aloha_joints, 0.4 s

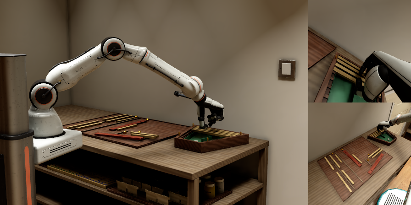R joints 48 51 70 48 34 -84, 687 -515 890, 16 -1 -99, 95 -26 16, 5, tips 24 47 154, 25 86 157, 9 61 104, -14 57 93, -30 55 84. Torso joints 530. Base. Camera -1354 -1314 1414, 86 47 -18, 48 -88 0
[0.832, 0.898, 1.229, 0.834, 0.587, -1.466, 0.04, 0.024, 0.047, 0.154, 0.025, 0.086, 0.157, 0.009, 0.061, 0.104, -0.014, 0.057, 0.093, -0.030, 0.055, 0.084, 0.530, 0.000, 0.000, 0.000]

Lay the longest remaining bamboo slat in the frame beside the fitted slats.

[0.723, 0.792, 1.367, 0.764, 0.373, -1.143, 0.04, 0.024, 0.047, 0.154, 0.025, 0.086, 0.157, 0.009, 0.062, 0.105, -0.014, 0.057, 0.094, -0.030, 0.055, 0.084, 0.530, 0.000, 0.000, 0.000]
